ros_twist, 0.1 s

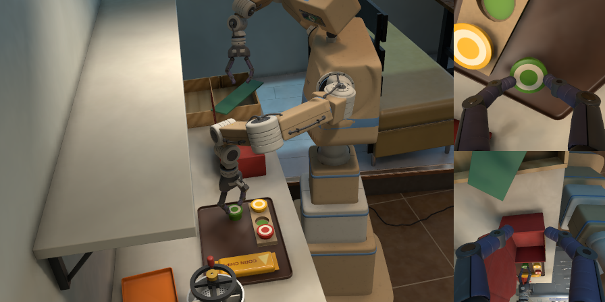R 361 -283 1040, 0 35 -94, -100 1 0, 42, tips 0 -30 146, 0 29 146. L 374 329 872, -1 -1 -100, 71 71 -1, 37, tips 0 27 146, 0 -26 145. Base. Camera 206 1691 2049, 10 -82 -57, -99 -6 -9

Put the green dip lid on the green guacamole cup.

right_twist: {linear: {x: 0.004, y: 0.001, z: -0.001}, angular: {x: 0.00, y: 0.00, z: 0.00}}
right_gripper: {position: 0.043}
right_thumb: {thumb_x: 0.000, thumb_y: 0.000, thumb_z: 0.000}
right_index: {index_x: 0.000, index_y: 0.000, index_z: 0.000}
left_twist: {linear: {x: 0.000, y: 0.005, z: 0.030}, angular: {x: 0.00, y: 0.00, z: 0.00}}
left_gripper: {position: 0.037}
left_thumb: {thumb_x: 0.000, thumb_y: 0.000, thumb_z: 0.000}
left_index: {index_x: 0.000, index_y: 0.000, index_z: 0.000}
cmd_vel: {linear: {x: 0.000, y: 0.000}, angular: {z: 0.00}}
